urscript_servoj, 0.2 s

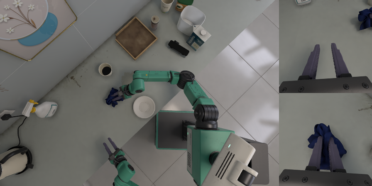R joints 12 50 -3 92 -114 55 -20, 572 -277 69, 70 27 -66, 35 -94 0, 15. L joints 48 29 -40 88 -125 59 -6, 588 -6 122, 58 -52 -63, -67 -75 0, 29. Torso joints 747. Camera 401 -214 1148, 0 -9 -100, -100 -3 0
servoj([0.2116, 0.8701, -0.0499, 1.6109, -1.9880, 0.9547, -0.3574]) # right
rq_move(208) # right
servoj([0.8375, 0.4980, -0.7041, 1.5410, -2.1734, 1.0325, -0.1092]) # left
rq_move(163) # left
set_torso([0.747])

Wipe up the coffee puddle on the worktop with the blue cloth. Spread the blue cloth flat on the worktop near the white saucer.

servoj([0.3410, 0.7537, -0.1748, 1.4518, -1.9441, 0.9365, -0.5572]) # right
rq_move(219) # right
servoj([0.8372, 0.4982, -0.7038, 1.5411, -2.1720, 1.0322, -0.1103]) # left
